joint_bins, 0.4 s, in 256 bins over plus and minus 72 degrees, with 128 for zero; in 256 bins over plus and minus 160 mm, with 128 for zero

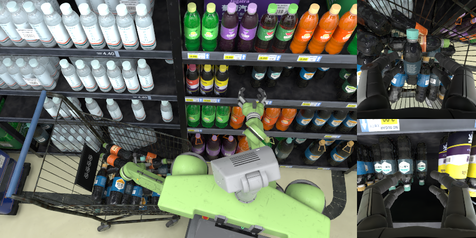R joints -36 -28 81 82 -5 -76 -50, 577 36 1190, 95 19 -26, -19 98 0, 59, tips 18 -38 147, 18 37 147, -18 37 147, -18 -37 147. L joints 81 -15 31 75 57 -106 63, 233 536 707, 39 0 -92, 32 -94 14, 76, tips 19 46 147, 18 -46 146, -18 -46 146, -18 46 146. Torso joints 697. Base. Camera -250 86 2432, 43 17 -88, 27 -96 -5

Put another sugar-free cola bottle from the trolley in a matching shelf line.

128 128 128 128 128 128 128 120 128 128 128 128 128 128 128 128 128 128 128 128 131 134 118 118 111 138 116 154 128 128 128 128 128 128 128 128 128 128 128 128 128 128 128 128
